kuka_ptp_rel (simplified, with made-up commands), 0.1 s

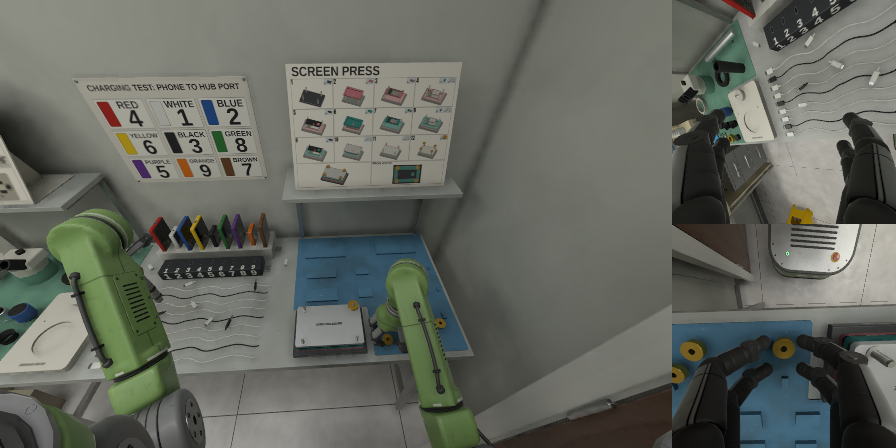R joints -12 -36 79 69 59 -146 -25, 412 -129 41, 0 0 -100, -9 100 0, 28, tips 18 -22 147, 18 22 146, -18 22 146, -18 -22 147. L joints 33 -29 96 63 115 131 163, 417 505 223, 19 47 -86, -26 -82 -50, 126, tips 18 74 147, 18 -74 146, -18 -74 146, -18 74 147. Torso joints 663. Base. Camera 115 4 716, 74 3 -67, 4 -100 0

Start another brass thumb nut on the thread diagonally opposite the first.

R: GRIP(28.1)
